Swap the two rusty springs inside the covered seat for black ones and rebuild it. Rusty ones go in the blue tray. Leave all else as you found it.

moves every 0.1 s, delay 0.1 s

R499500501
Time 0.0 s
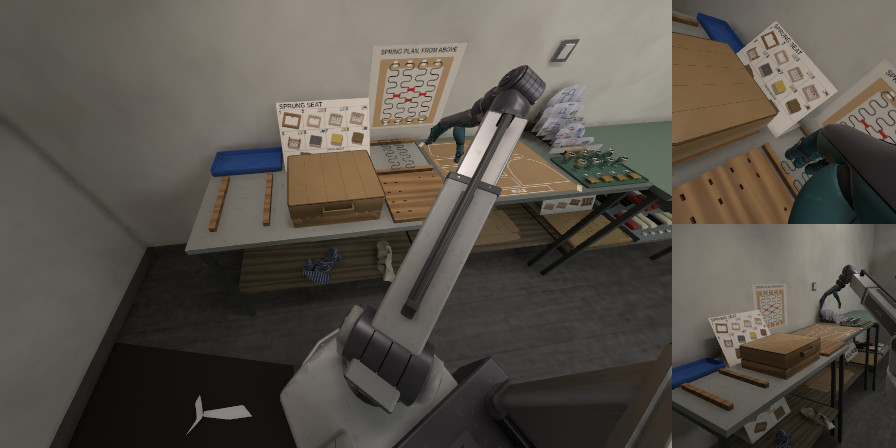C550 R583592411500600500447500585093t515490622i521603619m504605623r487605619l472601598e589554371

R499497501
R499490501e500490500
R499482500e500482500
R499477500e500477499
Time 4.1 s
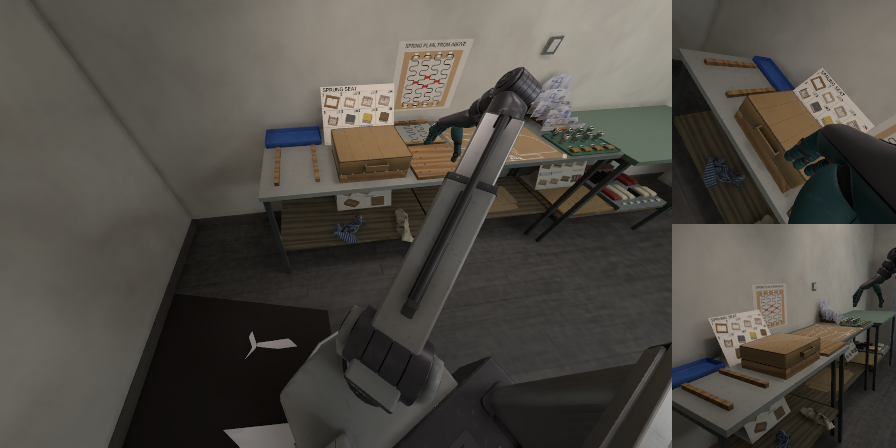C550 R580597411499600504449496586089t515495622i521599621m504600623r488600620l472598600e586560368

R479521529511505501500t500511500i500490502m500489500r500489500
R476525534513506502500t500511500m500489500r500489500l501495502
R475526536514506502500t500511500i500492501m500489500r500489500l501494502
R475526536514506502500t500509500i500492501m500489500r500489500l501492503
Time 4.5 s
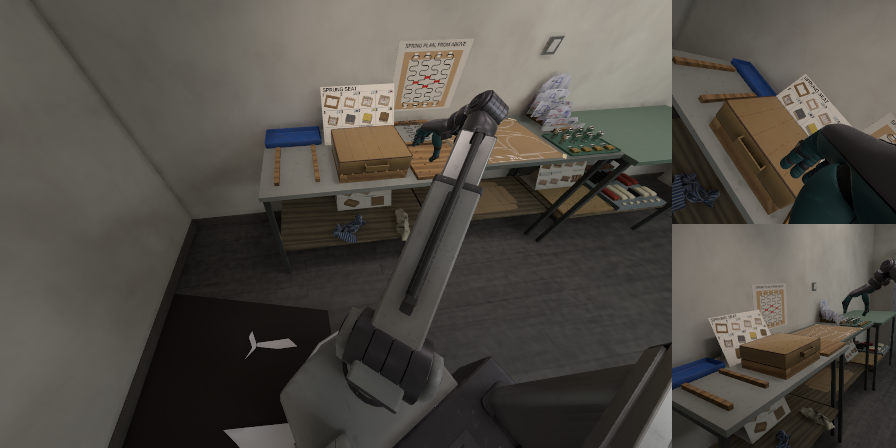C550 R571607425498598521456480588064t515508622i521588623m504586623r488586620l472591604e577572371

R474527536514506502500t500507500i500490500m500489500r500489500l500493502
R474527537515506502500t500505500i500489500m500489500r500489500l500494502
R474527537515506501500t500505500i500490500m500489500r500489500l500493502
R474528537514506501500t500506500i500490500r500494500l500493502
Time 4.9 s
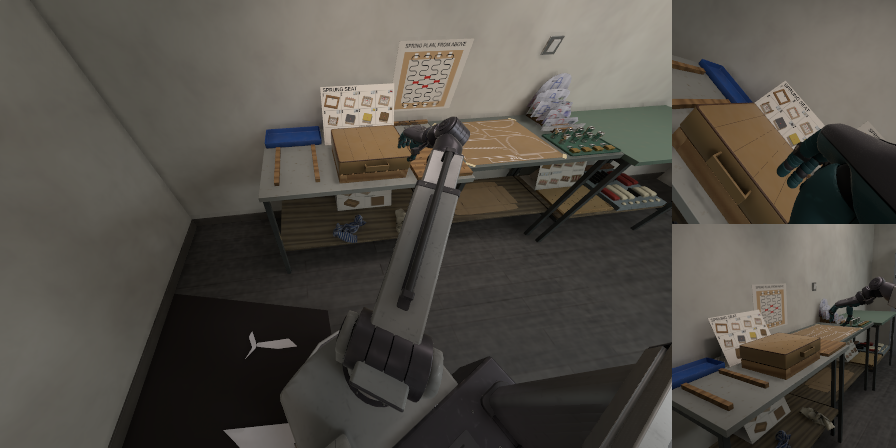C550 R562616439497593537463464586045t515516622i521577623m504574623r488574620l472583606e569584375

R474528537514506502500t500507500i500492500m500495500r500494500l500491501
R475527536515506502500t500507500i500494500m500496500r500496500l500490501
R475527535515506502500t500508500i500496500l500496500
R476527534513506502500t500505500l500496500
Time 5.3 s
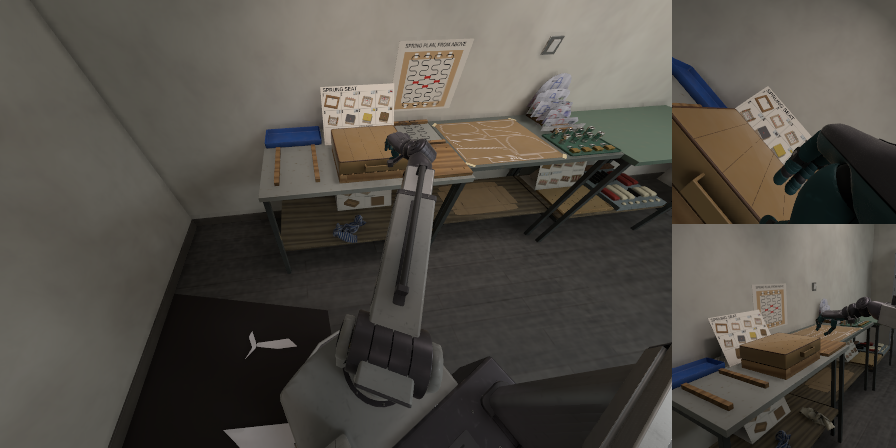C550 R550628456499582557473445579027t515524622i521567623m504566623r488566620l472571608e556605383

R482527526510505501500t500505500l500496500
R488527517507503500500t500505498i500497499m500498499
R494522508t500502500i500499500m500500499
R497515503t500501500m500501500
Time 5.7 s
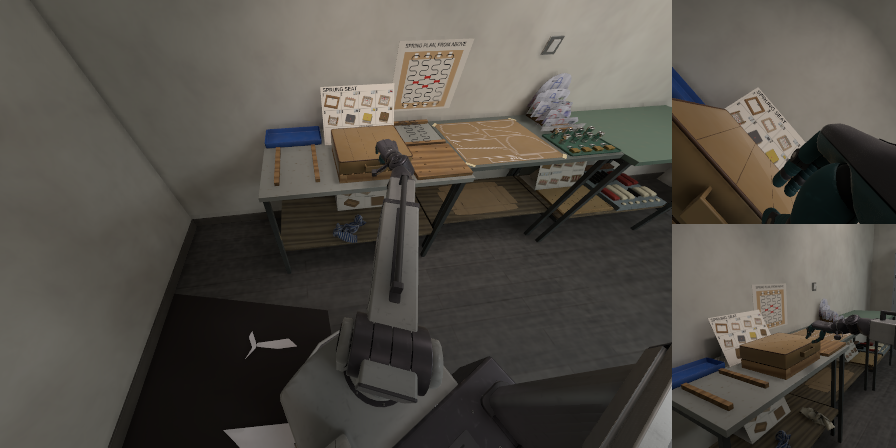C550 R545638464501576565477437574019t515530622i521564623m504565623r488566620l472568608e550616387

R499507501i500501500m500501500
Ri500501500
hold
hold
R500505500
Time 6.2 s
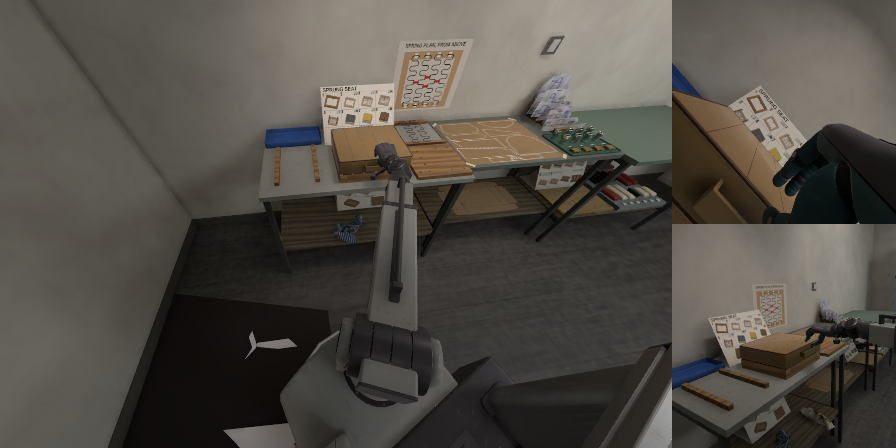C550 R545640464501576565477437574021t515530622i521565623m504565622r488566620l472567608e550619387

R501511499
R501516499
R500518500500500501500
R500520501
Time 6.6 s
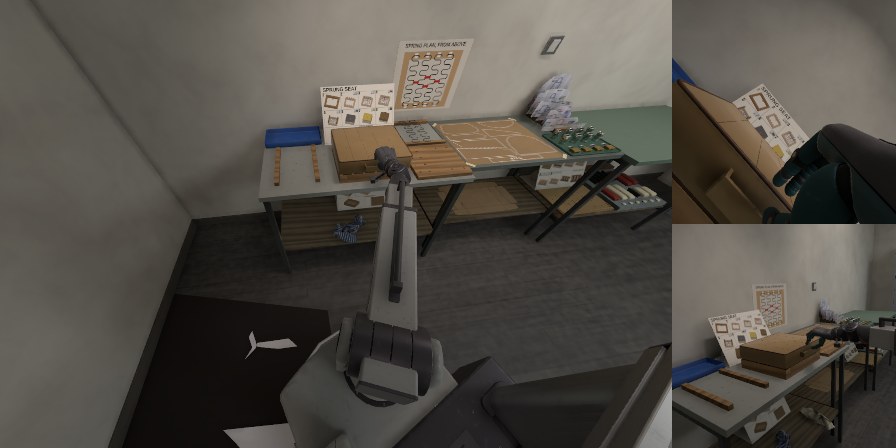C550 R545645464501576565477437574021t515530622i521565623m504565622r488566620l472567608e550622387

R500520501500500500500
R499517501
R499513502t500502500i500498500r500497500l500498500
Rt500505500i500495500m500496501r500494500l500495500
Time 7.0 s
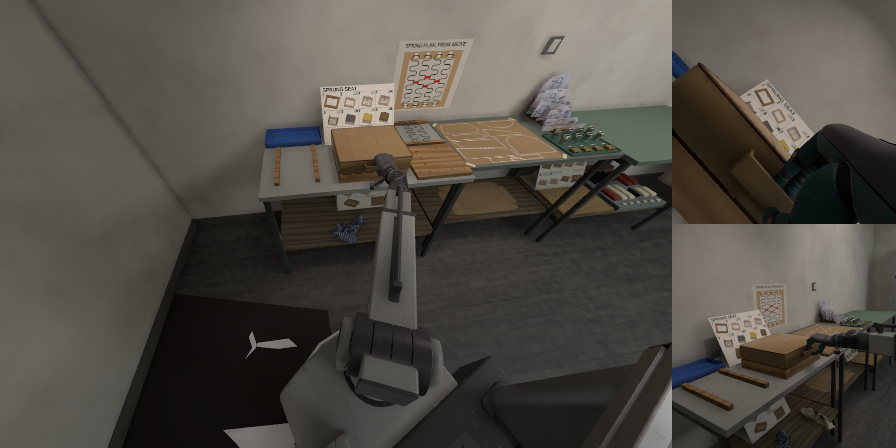C550 R545653464500576566477436574021t515530622i521565623m504565622r488566620l472567608e550629387

R499502502t500505500i500495499r500494500
Rt500505500i500499500m500496500r500494500l500495500
R499500501t500504500i500501500m500494500r500494500l500495500
Rt500499500m500494500r500494500
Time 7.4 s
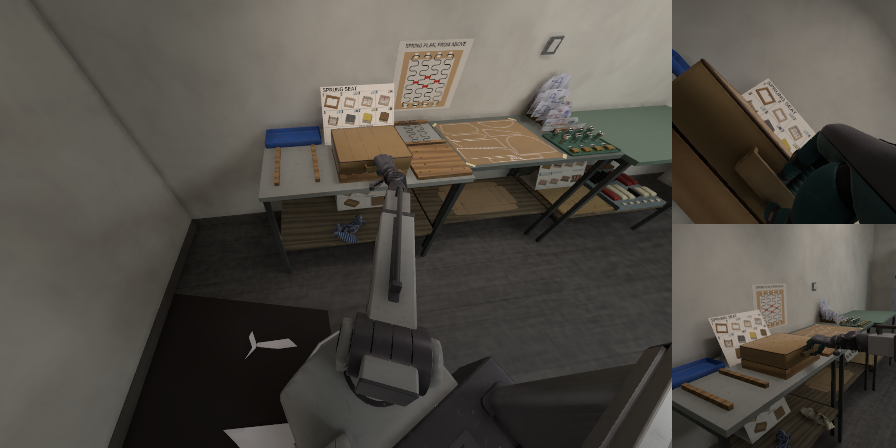C550 R545654464500576565477436574013t515535622i521564623m504560623r487559620l472560608e550630388

Rm500495500r500499499l501495499
Rm500496500l501495499
Rt502519493i499490498m500496498r501495498l500499500
Rt504533484i499481495m501492496r501495498
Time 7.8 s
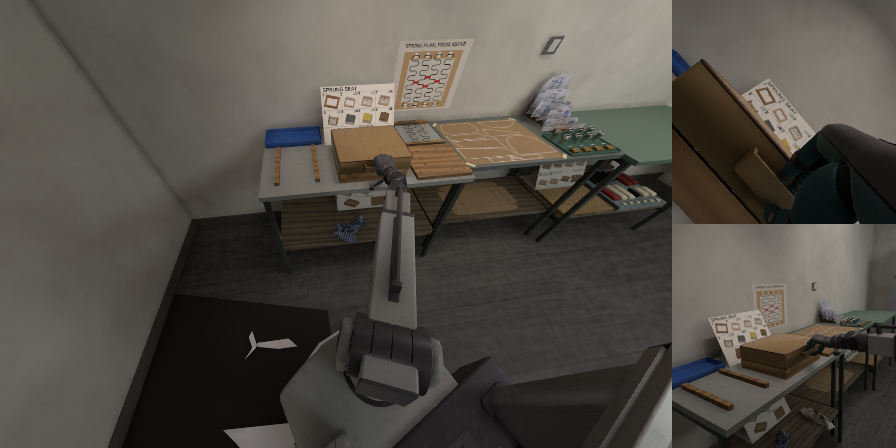C550 R545654464500576565477436574012t515533622i521564623m504556624r487558620l473555607e550630388

R499497501501500500500t506541474i499476491m501488493r501493498
R499492501503500500500t506539475i499478492r501492497
R499485500504500500500t506540475i498477491m500487493l500498500
R500479500504500500500
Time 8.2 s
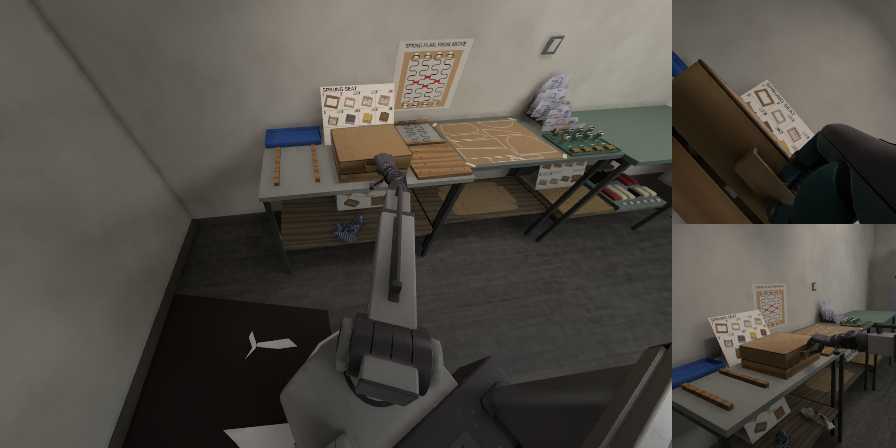C550 R545652465500575566477435573005t516538621i521560622m505555623r488557620l472557607e550630387

R500471500t506539475
R499465501503500501500
R498463501
R498464501502500500500
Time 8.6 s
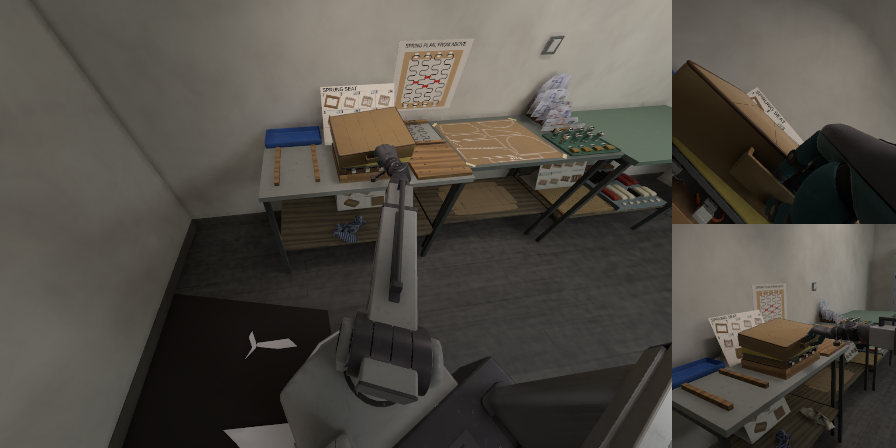C550 R545638465500573568477434571003t516537621i527558622m502554622r488556619l472555607e550619387

R499468502
R499473502
R499481502
R499488501l502500500
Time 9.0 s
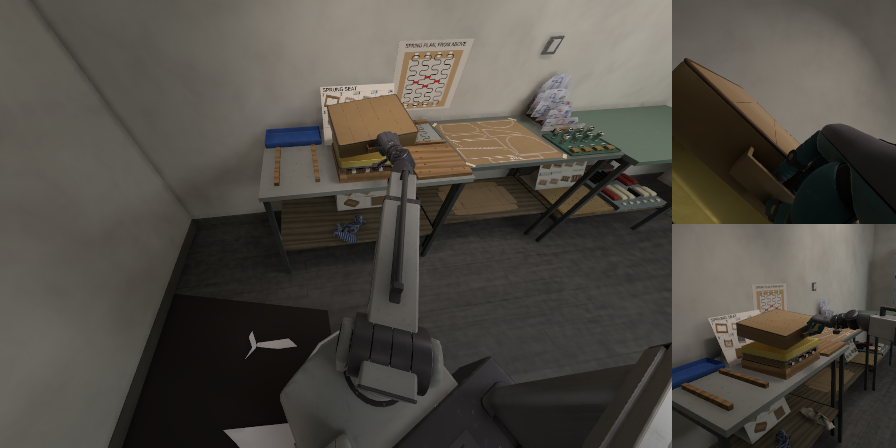C550 R545627465500573568477434571003t516537621i527557622m502554622r488556620l472555607e550610387

hold
hold
Ri493479491m503488493
hold
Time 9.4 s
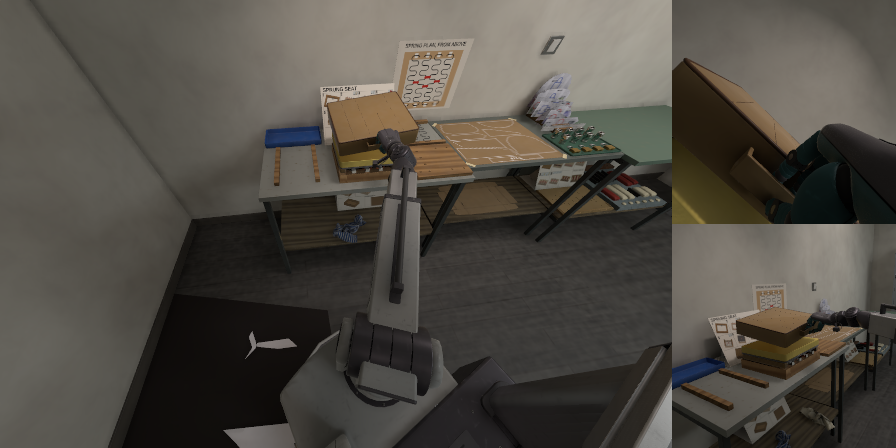C550 R545626465500573568477434571003t516537621i527557622m502554622r488556620l474555607e550609388

Rl499500500
Ri498479492
R498498500
R498498500502500500500
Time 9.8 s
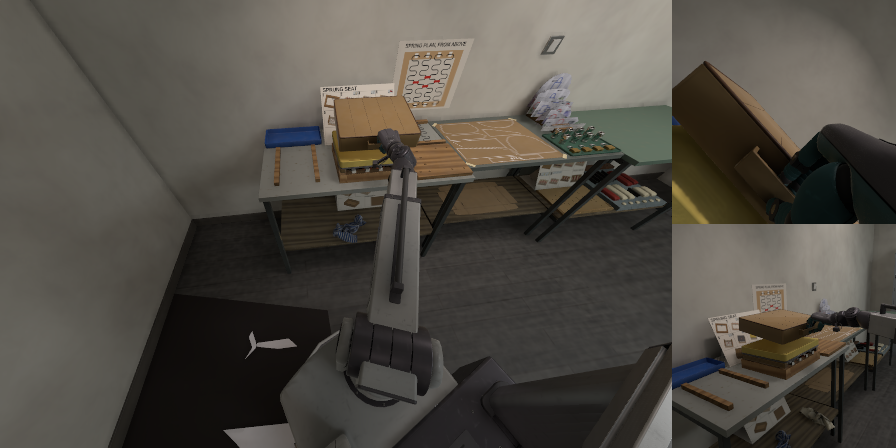C550 R545626465500573568477434571004t516538621i518560622m504554622r488555619l473555607e550609387

hold
R499499501t505538476m501488494r500496499
hold
hold
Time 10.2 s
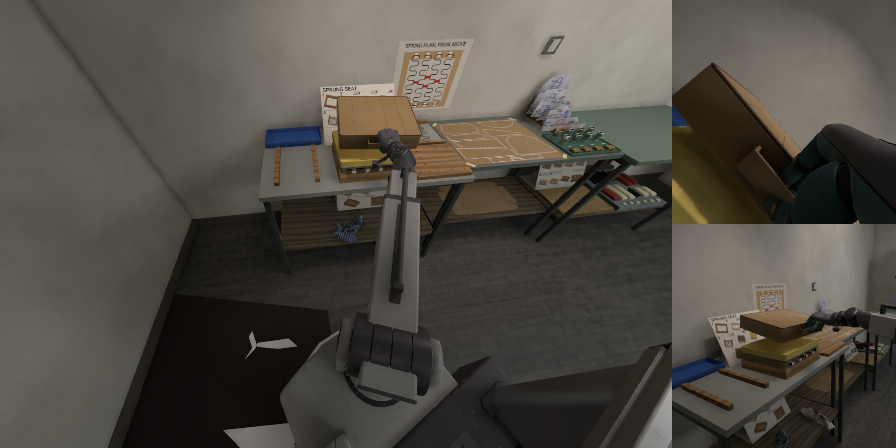C550 R545626465500573569477433571004t516538621i517560622m505554622r488554619l473555607e550609388

R494499500
R489499499501499500500
R480499499500499500500t504538476m499489494r501495498
R470499499500498500500
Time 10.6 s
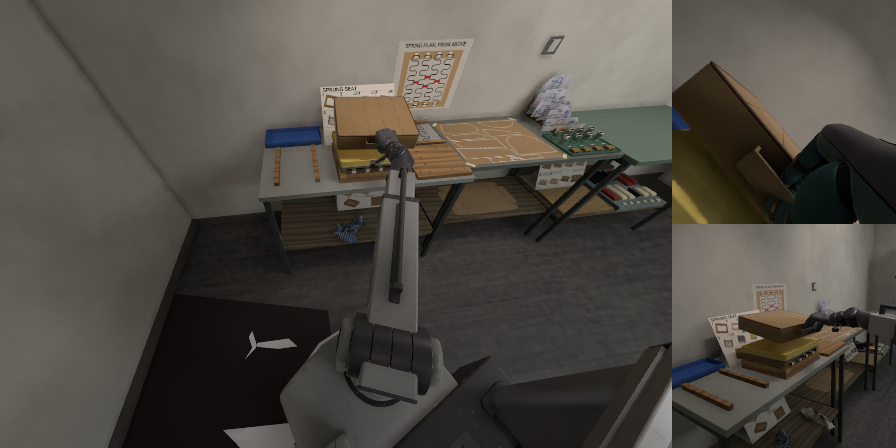C550 R541626465500573568477434571004t516538621i517560622m506554622r488554619l473555607e547609387

R458499499499498499500
R450499498498497499500
R444498498498497499500
R441498498497497499500
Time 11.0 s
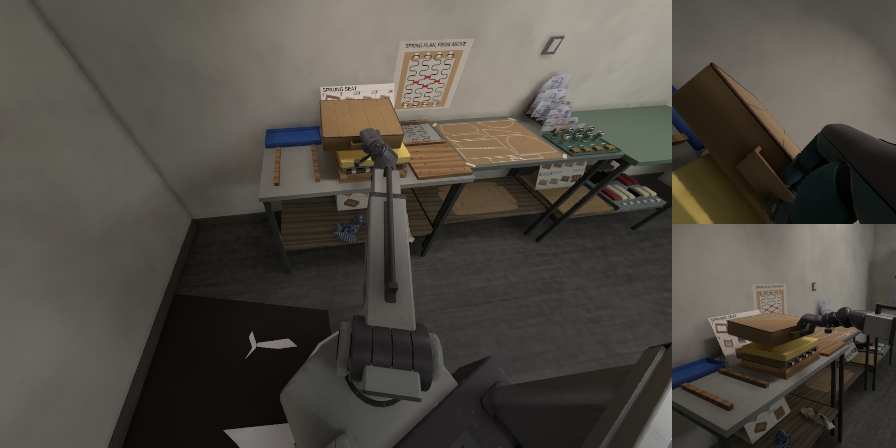C550 R522626464499576565473437573004t516539621i517560622m504554622r488554619l473555607e532607387

R439499497497496499500
R440499497498496500500
R440499497498497500500
R440499498499497500500
